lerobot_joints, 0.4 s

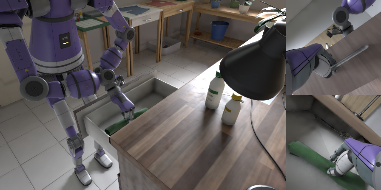R joints 47 12 -81 93 -12 -80 83, 396 62 40, 10 -1 -99, 99 0 10, 15, tips 14 23 125, 24 53 126, 2 53 127, -10 43 56. L joints 14 44 -90 95 -94 -94 130, 230 172 56, 82 0 -58, -58 0 -82, 0, tips 15 -41 123, 22 -53 125, 6 -52 124, -10 -43 56. Torso joints 489. Base. Camera 908 -379 675, -56 58 -59, 72 69 0
{"right_j1.pos": 47.2, "right_j2.pos": 12.0, "right_j3.pos": -80.8, "right_j4.pos": 93.4, "right_j5.pos": -12.1, "right_j6.pos": -79.9, "right_j7.pos": 82.9, "right_grip.pos": 16, "right_thumb_x.pos": 13.7, "right_thumb_y.pos": 22.7, "right_thumb_z.pos": 125.2, "right_index_x.pos": 24.3, "right_index_y.pos": 52.6, "right_index_z.pos": 126.4, "right_middle_x.pos": 2.1, "right_middle_y.pos": 53.0, "right_middle_z.pos": 126.5, "right_ring_x.pos": -9.9, "right_ring_y.pos": 42.7, "right_ring_z.pos": 56.0, "left_j1.pos": 14.3, "left_j2.pos": 44.3, "left_j3.pos": -90.0, "left_j4.pos": 94.6, "left_j5.pos": -94.3, "left_j6.pos": -93.7, "left_j7.pos": 129.9, "left_grip.pos": 0, "left_thumb_x.pos": 14.7, "left_thumb_y.pos": -40.5, "left_thumb_z.pos": 122.9, "left_index_x.pos": 22.4, "left_index_y.pos": -52.6, "left_index_z.pos": 124.7, "left_middle_x.pos": 5.9, "left_middle_y.pos": -51.9, "left_middle_z.pos": 123.6, "left_ring_x.pos": -9.9, "left_ring_y.pos": -43.3, "left_ring_z.pos": 55.6, "t1.pos": 489.0, "forward.pos": 0.0, "left.pos": 0.0, "turn_left.pos": 0.0}

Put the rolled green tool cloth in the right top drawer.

{"right_j1.pos": 47.2, "right_j2.pos": 11.8, "right_j3.pos": -81.1, "right_j4.pos": 92.8, "right_j5.pos": -11.7, "right_j6.pos": -79.8, "right_j7.pos": 83.0, "right_grip.pos": 0, "right_thumb_x.pos": 17.3, "right_thumb_y.pos": 53.0, "right_thumb_z.pos": 116.1, "right_index_x.pos": 20.5, "right_index_y.pos": 39.0, "right_index_z.pos": 121.1, "right_middle_x.pos": 4.8, "right_middle_y.pos": 39.7, "right_middle_z.pos": 119.5, "right_ring_x.pos": -9.9, "right_ring_y.pos": 42.1, "right_ring_z.pos": 56.2, "left_j1.pos": 14.2, "left_j2.pos": 44.6, "left_j3.pos": -90.1, "left_j4.pos": 95.2, "left_j5.pos": -94.5, "left_j6.pos": -93.8, "left_j7.pos": 129.5, "left_grip.pos": 0, "left_thumb_x.pos": 16.6, "left_thumb_y.pos": -64.4, "left_thumb_z.pos": 111.9, "left_index_x.pos": 20.9, "left_index_y.pos": -41.3, "left_index_z.pos": 119.8, "left_middle_x.pos": 5.6, "left_middle_y.pos": -47.6, "left_middle_z.pos": 121.4, "left_ring_x.pos": -9.8, "left_ring_y.pos": -42.9, "left_ring_z.pos": 55.9, "t1.pos": 489.0, "forward.pos": 0.1, "left.pos": 0.0, "turn_left.pos": 0.0}
